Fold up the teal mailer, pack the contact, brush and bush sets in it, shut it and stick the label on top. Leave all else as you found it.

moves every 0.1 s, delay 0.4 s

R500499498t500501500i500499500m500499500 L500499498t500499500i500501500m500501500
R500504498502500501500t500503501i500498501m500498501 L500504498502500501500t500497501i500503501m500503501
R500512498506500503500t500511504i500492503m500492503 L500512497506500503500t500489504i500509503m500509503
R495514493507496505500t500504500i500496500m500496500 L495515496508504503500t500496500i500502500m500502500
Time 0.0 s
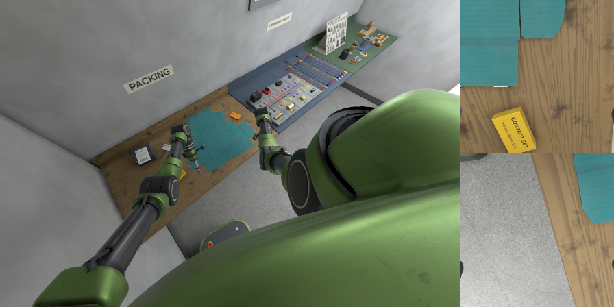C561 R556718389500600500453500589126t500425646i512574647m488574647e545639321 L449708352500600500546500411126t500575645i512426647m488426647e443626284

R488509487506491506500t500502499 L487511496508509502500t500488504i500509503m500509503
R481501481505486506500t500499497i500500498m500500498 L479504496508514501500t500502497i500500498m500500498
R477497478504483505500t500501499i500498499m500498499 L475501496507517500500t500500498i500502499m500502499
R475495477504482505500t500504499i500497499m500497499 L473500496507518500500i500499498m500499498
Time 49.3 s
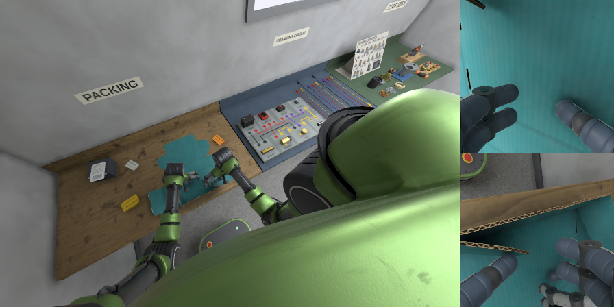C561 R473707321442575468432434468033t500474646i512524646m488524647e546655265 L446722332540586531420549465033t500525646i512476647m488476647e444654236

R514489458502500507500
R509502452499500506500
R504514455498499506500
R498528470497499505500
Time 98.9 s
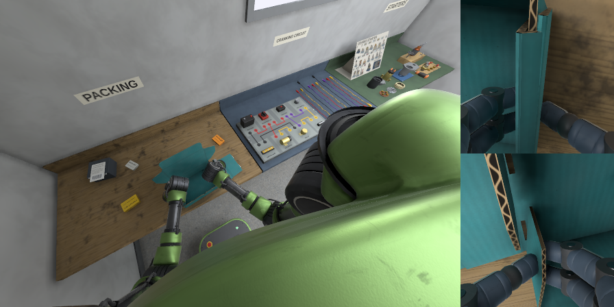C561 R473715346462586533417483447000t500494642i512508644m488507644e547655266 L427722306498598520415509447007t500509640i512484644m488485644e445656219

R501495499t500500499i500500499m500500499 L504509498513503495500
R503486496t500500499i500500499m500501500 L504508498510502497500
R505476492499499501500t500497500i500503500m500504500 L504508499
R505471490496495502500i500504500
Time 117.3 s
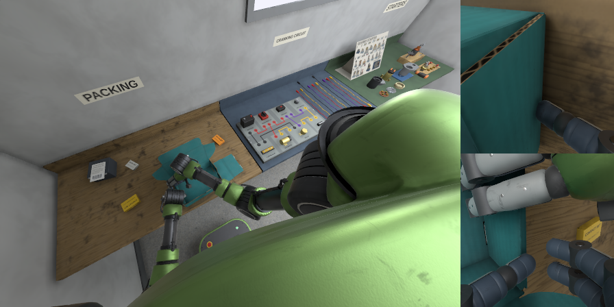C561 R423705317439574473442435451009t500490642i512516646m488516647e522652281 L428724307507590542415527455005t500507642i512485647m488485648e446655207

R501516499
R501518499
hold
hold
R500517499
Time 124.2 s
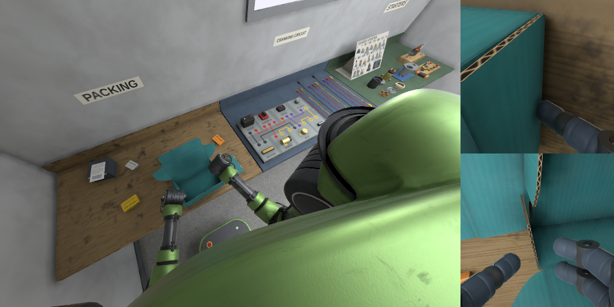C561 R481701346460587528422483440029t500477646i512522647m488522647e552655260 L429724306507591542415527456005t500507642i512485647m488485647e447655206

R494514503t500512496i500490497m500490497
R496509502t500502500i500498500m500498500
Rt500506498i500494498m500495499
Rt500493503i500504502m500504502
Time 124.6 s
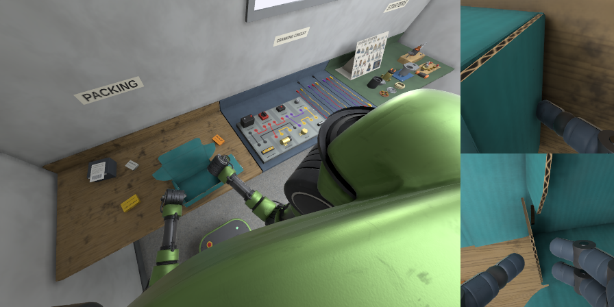C561 R478709349460587528422483440021t500481645i512519646m488519646e549655263 L429724306507591542415527456005t500507642i512485647m488485647e447655206

R500500499t500496502i500502501m500503501
Rt500499501i500500501m500501501
Rt500507498i500495499m500495499
Rt500502500i500498500m500498500
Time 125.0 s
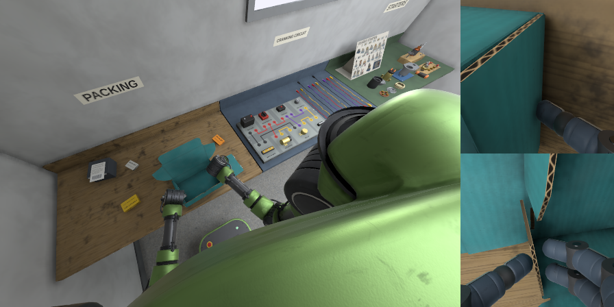C561 R477713350460587528422483440010t500487644i512513645m488514645e548655264 L429724306507591542415527456005t500507642i512485647m488485647e447655206

Rt500505499i500496499m500496499
Rt500512495i500490496m500490496
Rt500515493i500488495m500488495
Rt500519490i500484493m500485494
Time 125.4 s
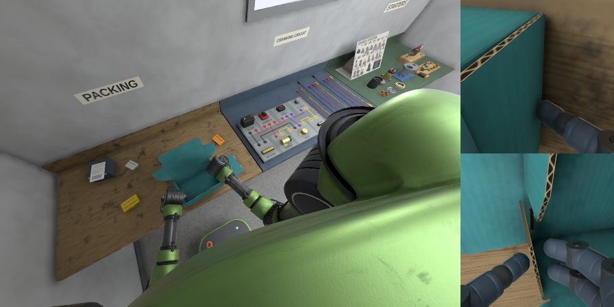C561 R477713350460587528422483440011t500486644i512513646m488515646e548655264 L429724306507591542415527456005t500507642i512485647m488485647e447655206

Rt500517490i500485493m500486494
Rt500522486i500481490m500482491
Ri500481490m500481491
Rt500523486i500480489m500480490
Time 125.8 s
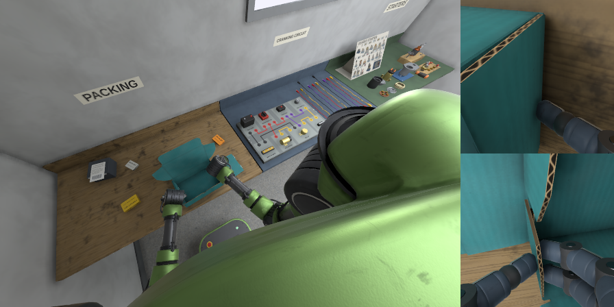C561 R477713350460587528422483440000t500493642i512508644m488509644e548655264 L429724306507591542415527456005t500507642i512485647m488485647e447655206

Rt500522486
hold
hold
R501502497
R502504495
R503507494
R503508494
R503507495500499500500
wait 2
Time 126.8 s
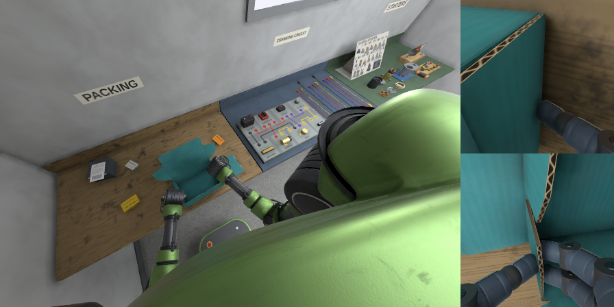C561 R477713349460587528422483440000t500494642i512507644m488508644e548655264 L429724306507591542415527456005t500507642i512485647m488485647e447655206

hold
Lt500495498i500507497m500508497
Lt500486492i500515493m500516494
Lt500477484i500523488m500524488
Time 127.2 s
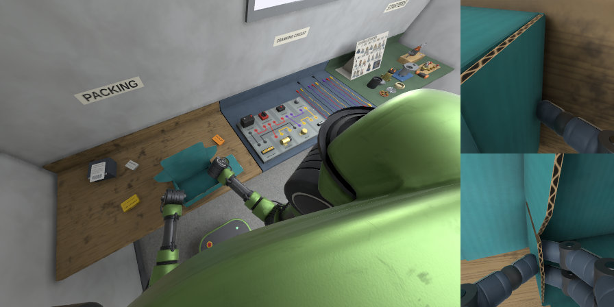C561 R477715348459587528422483439000t500494641i512507644m488508644e549655263 L429724306507590542415527456005t500507642i512485647m488485647e447655206

Lt500476483i500524488m500525488
hold
Rt500519489i500480490m500483492 Lt500477485
Rt500516492i500483492m500486494
R501502498t500511495i500488495m500490496
R501501499t500504498i500496498m500496499
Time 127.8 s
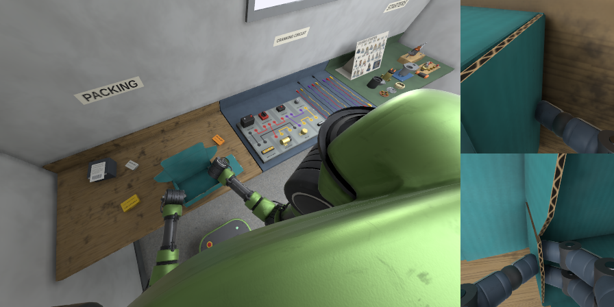C561 R477715348459587528422483439000t500494641i512508645m488508644e549655263 L429725306507591542415528456002t500505640i512486646m488486647e447655206

R501500499t500500499i500500499m500501500
R500499499t500499500i500502500m500501500
R501496498t500501500i500499500m500499500
R503484493499500500500t500499500i500501500m500500499
R505471488497499501500t500496500i500503500m500503500
R505463484492498503500i500504499m500504499
R501462482487496505500i500502499m500502500
R487469477485495507500t500497501i500503500m500502501
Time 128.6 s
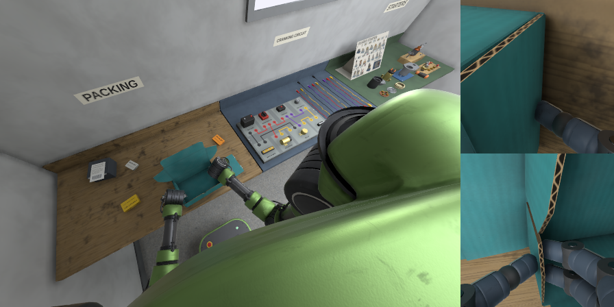C561 R478714348459587528422483439001t500492642i512510645m488510645e549655263 L429725306507591542415528456002t500505640i512486646m488486647e447655206

R470475472485495508500t500493503i500504502m500505502
R458480467486495508500t500497502i500501501m500502501
R452483466486495507500t500496503i500502502m500502502
R449489468486495507500t500502500i500498500m500498500
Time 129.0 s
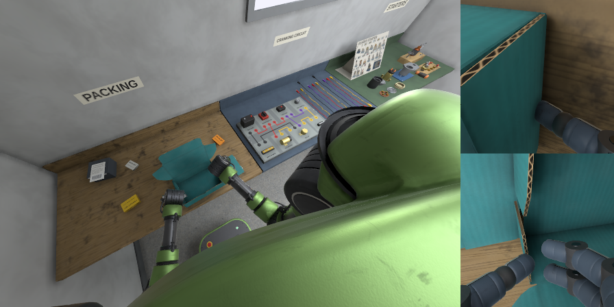C561 R479705343457588521424477439007t500489642i512513644m488513644e551655261 L429725306507590542415528456002t500505640i512486646m488486647e447655206

R445494472486495507500t500508497i500494498m500493498
R442499476486496507500t500499500i500501500m500501500
R440503479485496507500m500502501
R440506480485496507500
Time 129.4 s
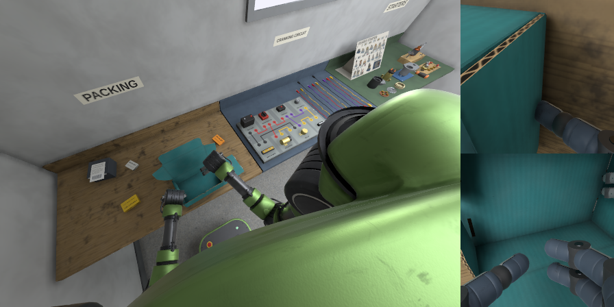C561 R467697334448586504430461440014t500484644i512515646m488516646e548655265 L429725306507591542415527456002t500505640i512486646m488486647e447655206

R440508481486497507500i500502501
R441512479488498504500
R445515479491499501500
R462512483
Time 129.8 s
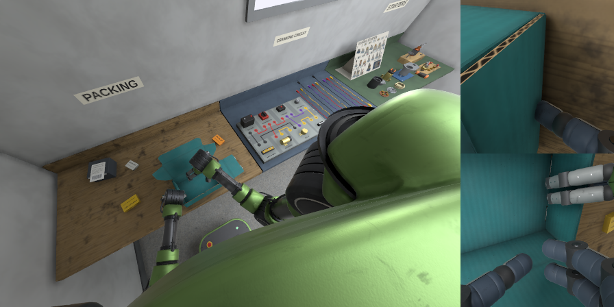C561 R448696325442581488436446445012t500485644i512514646m488514646e538655272 L429725306507591542415527456002t500505640i512486646m488486647e447655206

R480507490
R494502496
hold
hold
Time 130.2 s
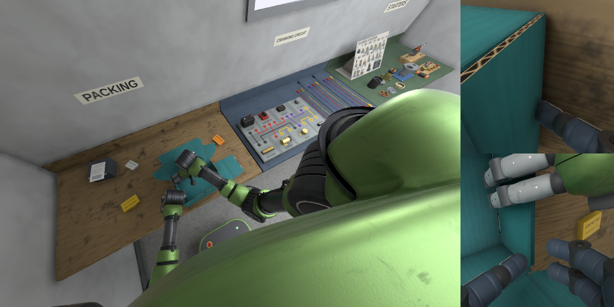C561 R429700319439575476441436451016t500483645i512516647m488515647e526653279 L429725306507591542415527456002t500505640i512486646m488486647e447655205

hold
hold
hold
R501499500
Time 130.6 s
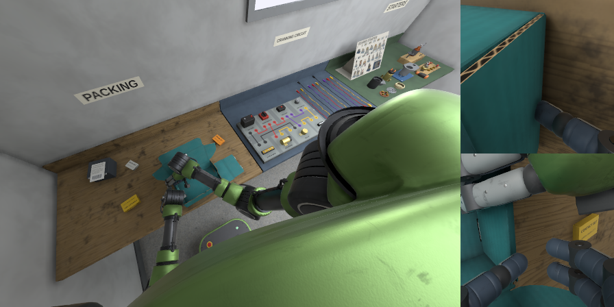C561 R423702316439575474441435452016t500483645i512516647m488515647e522652280 L429725306507591542415528456002t500505640i512486646m488486647e447655205

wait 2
R518493503505501500500
R535487507510501499500t500499500i500501500m500502500
R550486512514502498500
R554489516515503497500t500498500i500502500m500503500
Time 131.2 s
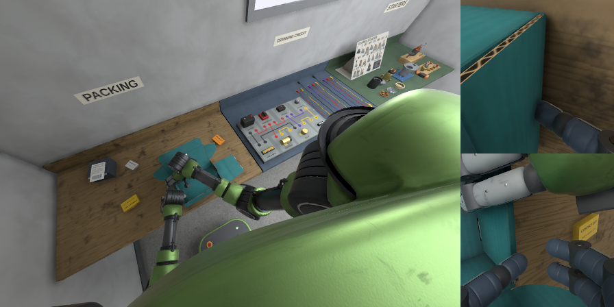C561 R423702317439575474441435452016t500483645i512516647m488515647e522652280 L429725306507591542415528456002t500505640i512486646m488486647e447655205

R555493519515504495500
R555495521514504495500t500497500i500502500m500502500
R554496522514504494500i500502500
R553497522514504494500t500498500i500502500m500502500
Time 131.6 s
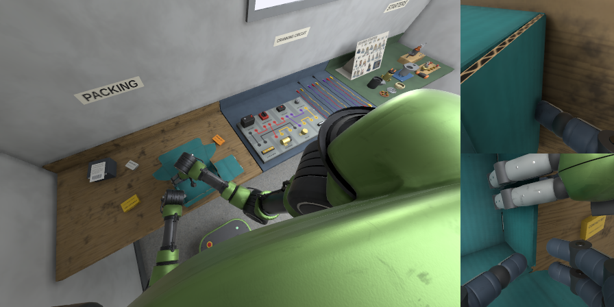C561 R434698319440578483439441447018t500482645i512517647m488517647e529654277 L429725306508590542415528456002t500505640i512486646m488486647e447655205

R552499523514504494500i500502500
R551502525514505493500t500498500i500502500m500502500
R549506528514506492500i500502500
R547508531513506492500t500498500i500502500m500502500
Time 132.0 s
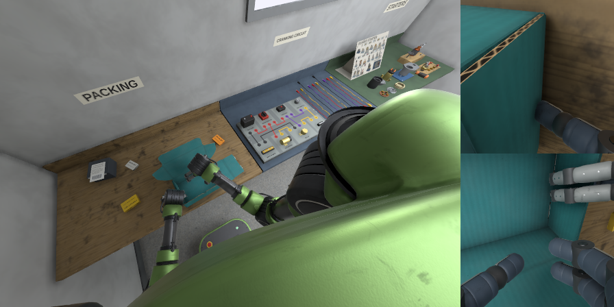C561 R452697327444583498433454441023t500480645i512519647m488519647e541655270 L429725306507591542415528456002t500505640i512486646m488486647e447655206

R546510532513506492500
R543510530512506492500
R532507521509504494500
R518504511
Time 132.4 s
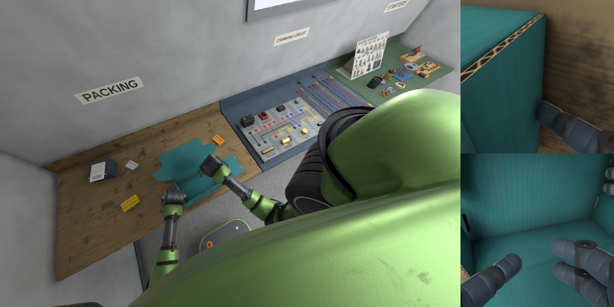C561 R468698336451586514427469439026t500478645i512521647m488521647e549655264 L429725306507591542415528456002t500505640i512486646m488486647e447655206

hold
hold
hold
R500499499
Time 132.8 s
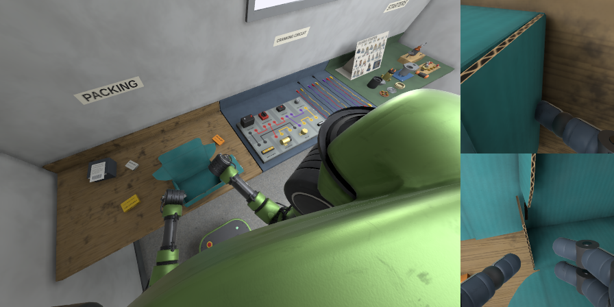C561 R481701345459587527422482440028t500477645i512522647m488522647e552655260 L429725306507591542415528456002t500505640i512486646m488486647e447655206

hold
hold
R500499499
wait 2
R494512503500501500500t500501500i500498500m500498500
R488523506t500506499i500495499m500495499
R487527507t500501500i500498500m500498500
R489523506t500509497i500492498m500492498
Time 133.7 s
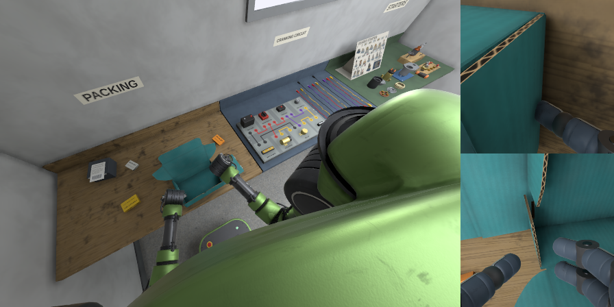C561 R482701346460587528421483441029t500477645i512522647m488522647e553655259 L429725306507591542415528456002t500505640i512486646m488486647e447655206

R492517505t500501501i500498500m500498500
R494514503t500506499i500495499m500495499
R496509502t500512495i500490496m500490496
Rt500501500i500498500m500499500
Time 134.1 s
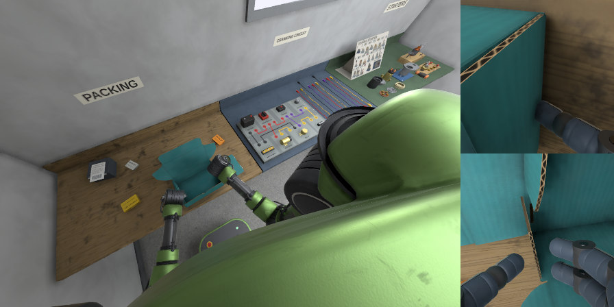C561 R479708348460587528421483441023t500480645i512519646m488519646e550655262 L429725306507591542415527456002t500505640i512486646m488486647e447655206

R499501500t500496502i500503501m500503501
Ri500506503m500506503
Rt500499501i500501501m500500501
Rt500502501i500498501m500499501 Li500524488m500524490
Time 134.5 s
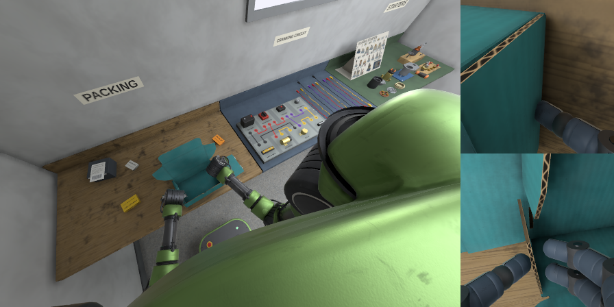C561 R477712349460587528421483441006t500489642i512511644m488512644e548655264 L429725306507591542415528456002t500505640i512486646m488486647e447655206

Rt500505498i500496499m500496499
Rt500515494i500488496m500489496
Rt500503499i500497499m500498499
Rt500507497i500494498m500494498
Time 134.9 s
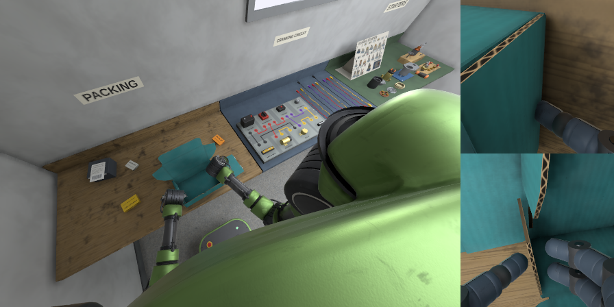C561 R477713349460587528421483441015t500484645i512515646m488515646e548655264 L429725306507591542415528456002t500505640i512486646m488486647e447655206

Rt500512494i500490496m500489496
Rt500522487i500482491m500482491
Rt500522486i500481490m500481490
Rt500523486i500481490m500480490
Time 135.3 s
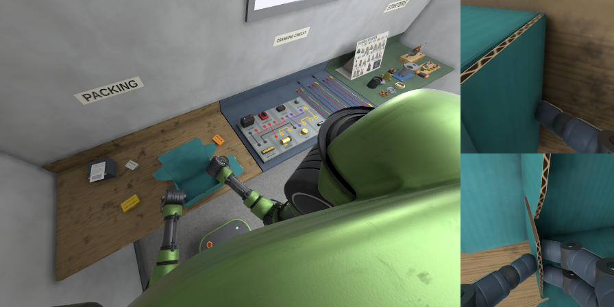C561 R477713349460587528421483441000t500493642i512508644m488508644e548655264 L429725306507590542415528456002t500505640i512486646m488486647e447655206

Rt500522487i500480490
hold
R501502497
R502504495
R503507494
R504508494501500500500
R503507495
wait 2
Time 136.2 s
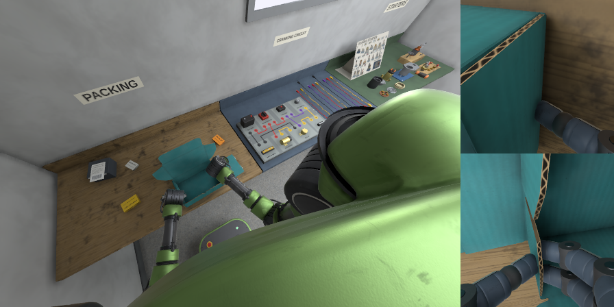C561 R477713349460587528421483441000t500494641i512507644m488508644e548655264 L429725306507590542415528456002t500505640i512486646m488486647e447655206

hold
Lt500478486i500523489m500523490
Lt500480488i500521490m500521491
Lt500485492i500516493m500515494
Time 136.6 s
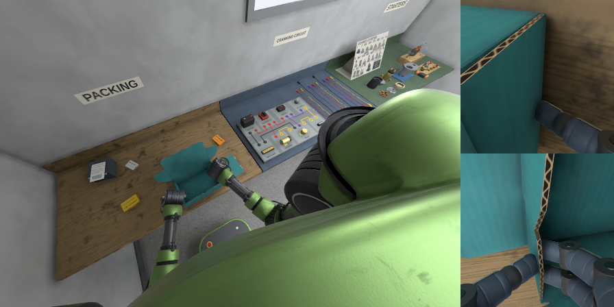C561 R477714348460587529421483441000t500494641i512507645m488508644e549655263 L429725306507590542415528456002t500505640i512486646m488486647e447655206

L500499500t500495497i500506498m500505498
Rt500521487i500479488 Lt500501500i500499500m500499500
L501499500t500502500i500498500m500498500
Li500498500
L501499500
Lt500504500i500497499m500496499
Lt500509503i500497500m500495499
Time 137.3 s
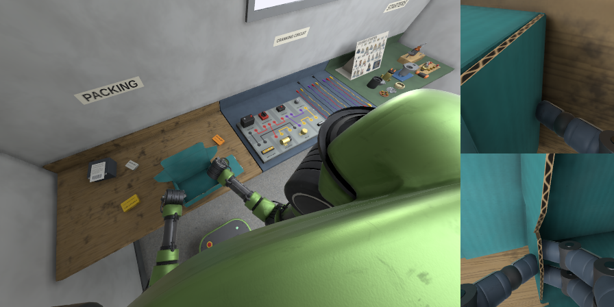C561 R477714348460587530421483441000t500494641i512507645m488507644e549655263 L429725306507591542415527456006t500507641i512485647m488484648e447655206

L500499500t500513504m500497499
Lt500509504
L501496500t500507502i500498500m500499500
L503482498499502498500
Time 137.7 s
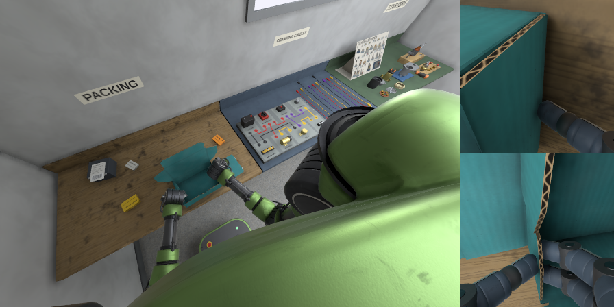C561 R477714348460587529421483441000t500494641i512507645m488507644e550655263 L429724306507591542415527456011t500510641i512482646m488482647e447655206

L505467496499504495500
L504457496500505491500
L502456497501505487500m500501500
L499460499503505484500t500496499i500503499m500503499
